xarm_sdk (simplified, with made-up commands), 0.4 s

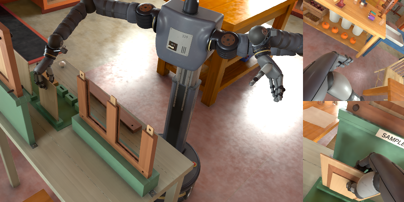R 559 -472 197, 12 29 -95, 97 -26 4, 10, tips 15 34 124, 21 58 125, 4 59 125, -13 58 122, -28 58 110. L 375 470 515, 84 5 -55, 25 -92 31, 96, tips 15 12 123, 21 -106 124, 4 -106 125, -13 -107 122, -28 -104 102. Base. Camera 1399 509 1194, -69 -33 -65, -51 86 10
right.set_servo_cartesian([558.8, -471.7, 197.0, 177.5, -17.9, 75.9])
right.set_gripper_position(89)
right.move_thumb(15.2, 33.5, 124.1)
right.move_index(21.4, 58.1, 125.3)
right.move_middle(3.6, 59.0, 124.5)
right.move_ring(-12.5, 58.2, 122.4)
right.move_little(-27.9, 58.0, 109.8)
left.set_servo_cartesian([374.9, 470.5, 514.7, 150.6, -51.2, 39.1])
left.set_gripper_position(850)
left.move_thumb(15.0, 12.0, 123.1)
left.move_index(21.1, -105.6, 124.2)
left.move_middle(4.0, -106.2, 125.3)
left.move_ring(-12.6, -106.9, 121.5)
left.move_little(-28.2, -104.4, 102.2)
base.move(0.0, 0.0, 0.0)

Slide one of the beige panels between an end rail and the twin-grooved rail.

right.set_servo_cartesian([561.9, -457.5, 237.3, 177.5, -17.9, 75.8])
right.set_gripper_position(0)
right.move_thumb(16.6, 48.8, 118.9)
right.move_index(20.8, 50.3, 122.6)
right.move_middle(3.8, 56.1, 123.2)
right.move_ring(-12.0, 54.2, 121.2)
right.move_little(-27.8, 56.2, 109.2)
left.set_servo_cartesian([373.9, 470.7, 515.0, 150.5, -51.3, 39.1])
